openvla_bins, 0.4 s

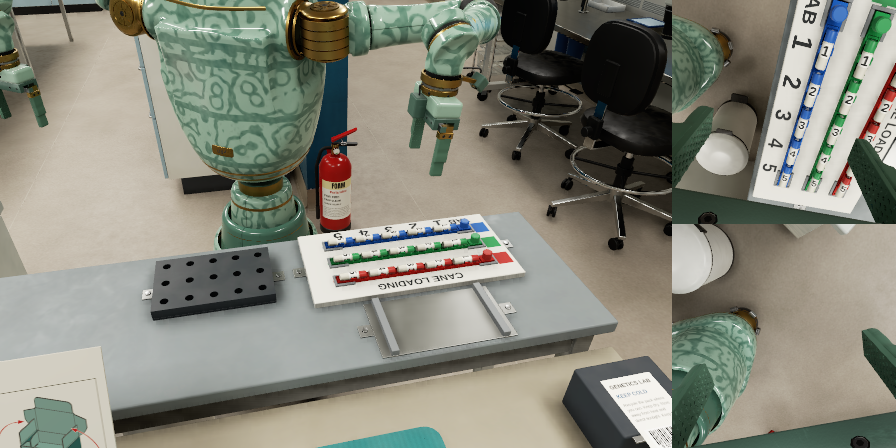R -734 -251 1214, 0 82 57, -92 -23 32, 110. L 164 -127 950, -9 83 55, 21 56 -80, 100. Base. Camera 1457, 0 -82 -57

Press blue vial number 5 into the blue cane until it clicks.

128 128 128 128 128 128 255 131 127 129 131 133 120 232 128 128 128
